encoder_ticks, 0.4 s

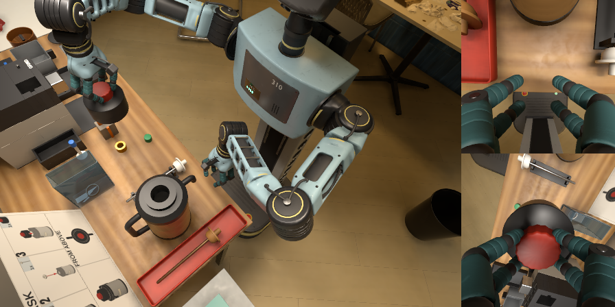R joints 111 52 -85 91 -76 112 -159, 476 -269 402, -1 -1 -100, 93 36 -1, 32, tips 19 -24 130, 19 24 130, -19 25 130, -19 -25 130. L joints 88 17 -113 128 -121 81 28, 311 17 106, 28 1 -96, 0 -100 -1, 34, tips 18 25 131, 19 -25 131, -19 -25 131, -19 25 131. Torso joints 706. Base. Camera 587 303 976, -38 -32 -87, -74 66 8
3315,2638,1083,3080,1184,3323,236,32,19,-24,130,19,24,130,-19,25,130,-19,-25,130,3053,2237,763,3507,668,2965,2368,34,18,25,131,19,-25,131,-19,-25,131,-19,25,131,706,0,0,2048

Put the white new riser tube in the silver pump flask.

3315,2637,1083,3080,1185,3324,237,16,17,1,121,25,-16,107,-13,-16,106,-14,16,105,2993,1994,809,3283,691,3000,2379,34,18,24,131,19,-25,132,-19,-25,131,-19,24,131,706,0,0,2048
